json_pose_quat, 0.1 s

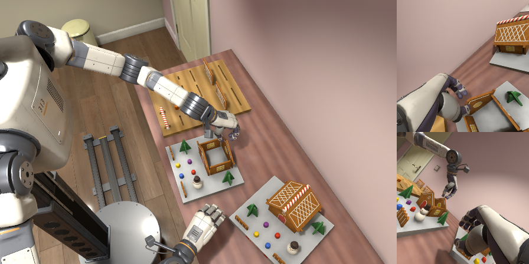R 490 -228 111, 46 49 -74, 52 53 67, 30, tips 15 24 124, 21 69 126, 4 69 125, -12 70 122, -27 72 109. L 606 40 137, -1 -1 -100, -100 -9 1, 21, tips 15 -29 124, 22 -65 125, 5 -65 125, -10 -40 66, -21 -39 59. Base. Camera 463 -589 1070, 4 59 -81, 98 -16 -7
{"right": {"position": [0.490, -0.228, 0.111], "rotation": [0.131, 0.353, 0.864, 0.335], "gripper": 0.030, "thumb": [0.015, 0.024, 0.124], "index": [0.021, 0.069, 0.126], "middle": [0.004, 0.069, 0.125], "ring": [-0.012, 0.070, 0.122], "little": [-0.027, 0.072, 0.109]}, "left": {"position": [0.606, 0.040, 0.137], "rotation": [0.009, 0.737, -0.676, 0.001], "gripper": 0.021, "thumb": [0.015, -0.029, 0.124], "index": [0.022, -0.065, 0.125], "middle": [0.005, -0.065, 0.125], "ring": [-0.010, -0.040, 0.066], "little": [-0.021, -0.039, 0.059]}, "base": [0.000, 0.000, 0.000]}

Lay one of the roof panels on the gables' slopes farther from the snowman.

{"right": {"thumb": [0.015, 0.024, 0.125]}, "left": {"position": [0.608, 0.083, 0.153], "gripper": 0.022, "thumb": [0.016, -0.027, 0.124], "index": [0.023, -0.065, 0.125], "ring": [-0.010, -0.040, 0.065]}}
